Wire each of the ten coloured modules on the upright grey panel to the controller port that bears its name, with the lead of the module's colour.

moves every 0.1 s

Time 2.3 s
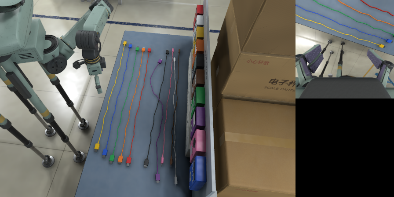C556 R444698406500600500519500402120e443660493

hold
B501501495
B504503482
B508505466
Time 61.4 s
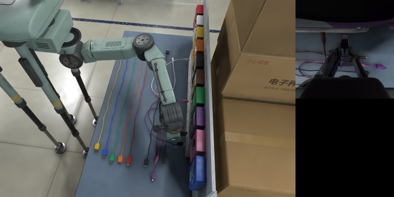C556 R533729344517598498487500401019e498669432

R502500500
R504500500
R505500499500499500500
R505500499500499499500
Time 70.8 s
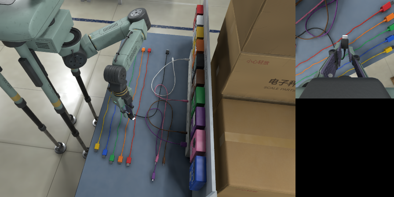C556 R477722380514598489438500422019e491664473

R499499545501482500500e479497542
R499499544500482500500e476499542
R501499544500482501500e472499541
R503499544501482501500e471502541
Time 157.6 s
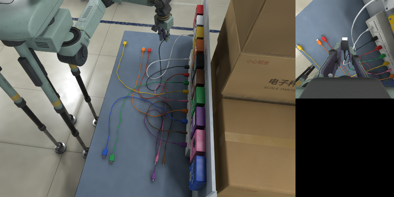C556 R524698483512598513575500434019e443660520

R501494452500518500500e518494490
R500494451500518500500e521495488
R500494452499517500500e521497488
R501494452499517500500e523497486
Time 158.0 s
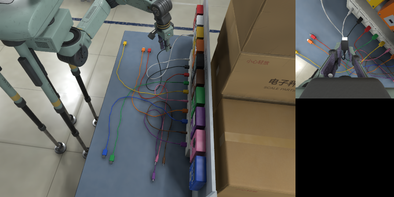C556 R524695461515598510554500416019e451657515

R501494452499518500500e524496484
R500494452500518500500e525496482
R500495454500517500500e525498481
R503496455499518500500e525499479
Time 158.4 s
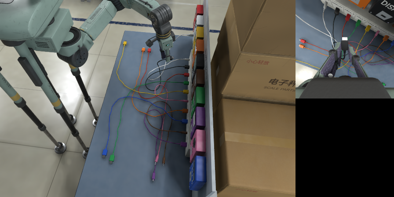C556 R524692440517598506530501405019e462655507

R507498459499518500500e524500479
R515503467500518500500e524504480
R525509474500518500500e524509481
R533514484499517500500e521513484
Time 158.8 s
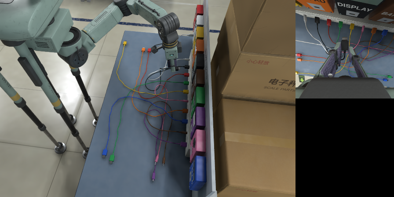C556 R533694424517599500499500400019e473657498

R535516491499515500500e518514486
R529512497500509499500
R521508498500504499500
R511504499
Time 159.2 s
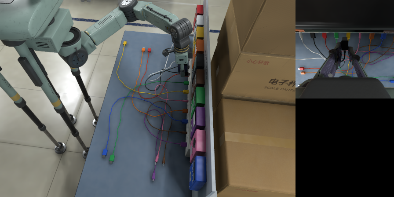C556 R543699422516599498487500401019e479662492

R504501501500500499500
hold
hold
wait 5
R501500499
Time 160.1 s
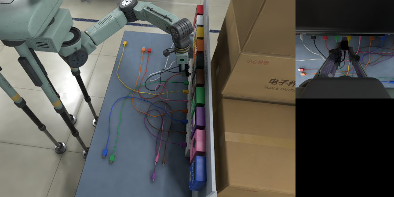C556 R544699422517598498487500401019e480662492

R503500499
R505500499500501500500
R506500499
R506500499
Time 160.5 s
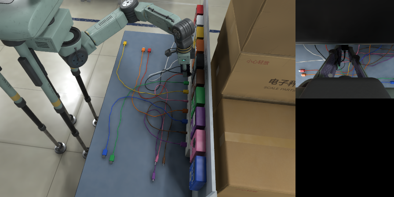C556 R547699422517599498486500401019e481662491

R505500499500500499500
R506500499499500498500
R508501499499500497500
R509501499
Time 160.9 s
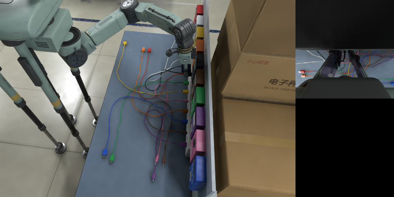C556 R548699422518598498486500401019e481663490

R510500498
R510500498499499497500
hold
R507501499
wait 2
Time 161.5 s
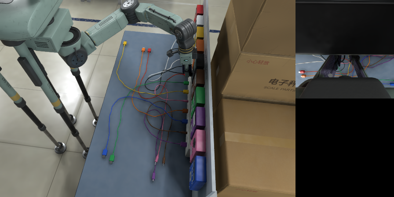C556 R549699422518598498487500401019e482663490

R503500499500501499500
R499499500500501501500
R498499500
hold
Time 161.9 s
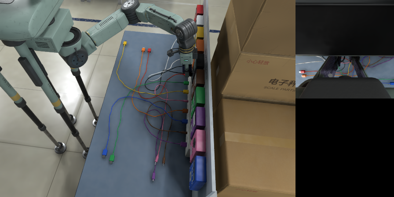C556 R549699422517599498486500401019e482663490

R498499500500500501500
hold
hold
R500499500500500500500
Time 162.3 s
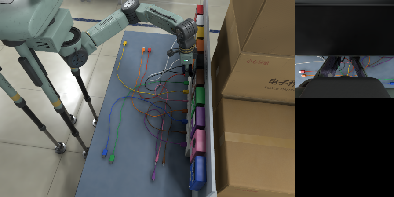C556 R549699422517599498486500401019e482663490

hold
hold
hold
R499500500500500500510
R499500500500500500509
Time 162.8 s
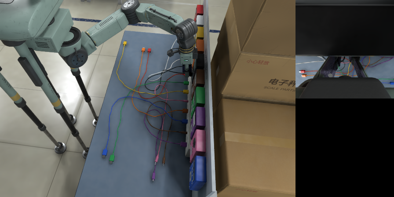C556 R549699422517599498486500401021e482663489

hold
hold
hold
hold
R492490501500499500500
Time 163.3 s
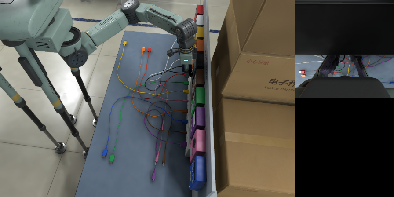C556 R548699422517599498486500401028e482663489

R483480502500497500500
R474477506500492500500
R470480512500486500500e482484515
R472491522500483501500
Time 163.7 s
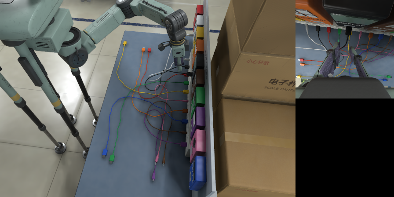C556 R538690425517598500498500400028e476657494

R475501532500481501500
R480509538500481501500
R482513540500482501500e472504527
R483515540500483500500e471505526
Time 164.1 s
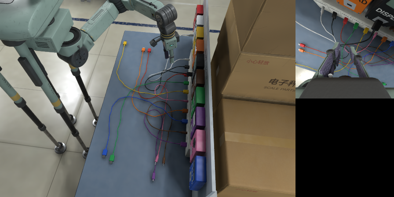C556 R528694442516599505529500404028e465658506

R483515541500482500500e470506525
R483515542500482501500e469506523
R482515542501483501500
R482515542501482501500
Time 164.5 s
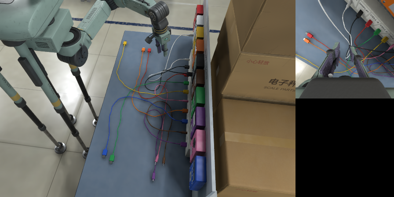C556 R521700459515599508551500414028e451661517

R483515541500482500500
R482515542500482500500e466507516
R482515542501482501500e466505514
R483514541501483501500e468506512
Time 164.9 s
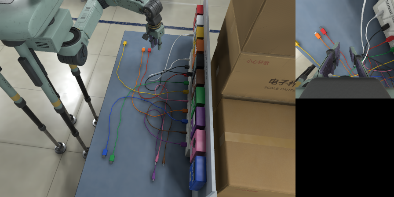C556 R513707480511599513575500434028e437664524

R483515541500483500500e469508510
R484516539500483500500e470509509
R485516536500482500500e475508506
R486520532501482500500e478508505
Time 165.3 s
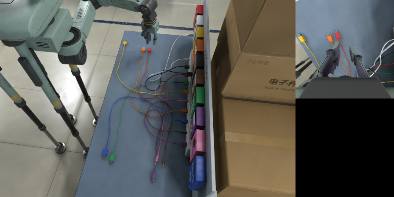C556 R506715496508599515590500456028e423668528

R487527529501482500500e482511504
R492533518500483500500e490513503
R496538509500484500500
R499532502501490500500
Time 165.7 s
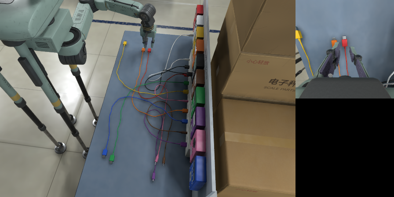C556 R503728503504599517598500478028e418675530

R500523500500495500500
R500512499500498500500
hold
hold
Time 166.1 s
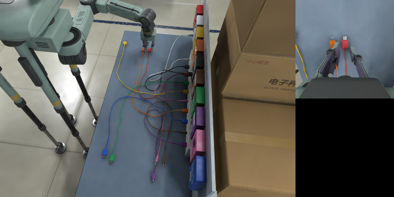C556 R503734503503598517598500482028e419678530

hold
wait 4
R501507500500498500500
R501514499500496500500
R501515499
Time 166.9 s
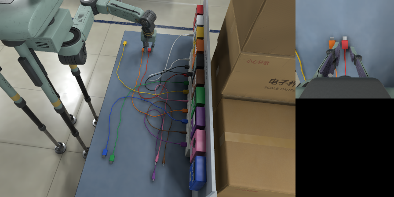C556 R503737503502599517599500485028e419679530

R500511500500499500500e501502500
R500506500
R500502500
hold
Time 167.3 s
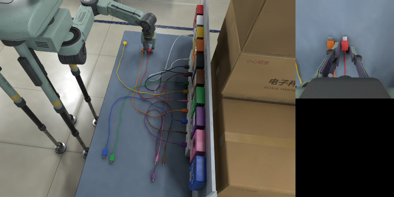C556 R503740503502598517599500486028e420680530

R500501500500500500472
hold
hold
hold
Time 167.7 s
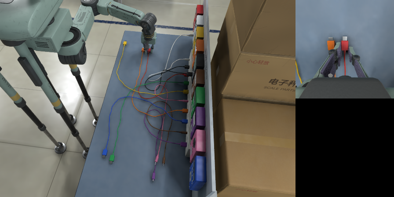C556 R503740503502598517599501486020e420680530

hold
hold
hold
hold
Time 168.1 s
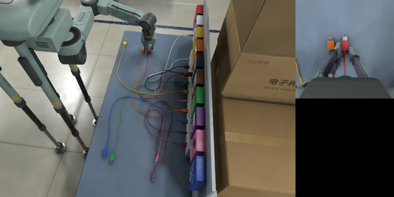C556 R503740503502598517599501486019e420680530

R501490500500501499500
R501478500500503500500
R500471500500508500500
R500468500500514500500
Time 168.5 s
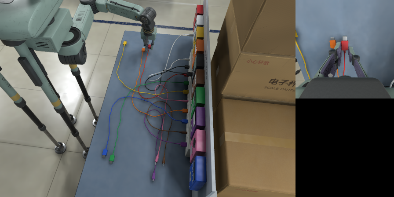C556 R503730503504598517597500477019e419677530

R501469501500517500500e495484498
R504468503500518500500
R509469505500519500500
R513472508500519501500
